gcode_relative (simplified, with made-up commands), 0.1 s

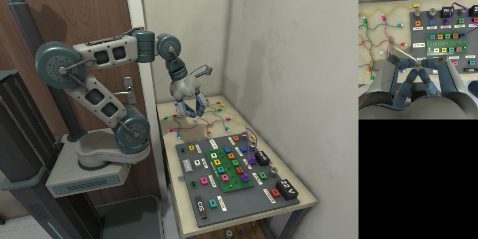R 458 -20 189, 33 0 -94, -70 -67 -25, 16, tips 0 -21 157, 21 0 157, 0 14 153, -14 0 153. Base. Camera 295 -598 562, 14 82 -56, 98 -20 -5

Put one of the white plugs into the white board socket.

G91 G1 X4.9 Y-16.8 Z-14.0 A-0.2 B-2.2 C0.6 S0.6
M100 (index) -1.7 0.0 -0.6
M100 (middle) 0.0 -1.9 -0.4
M100 (ring) 1.0 0.0 0.6
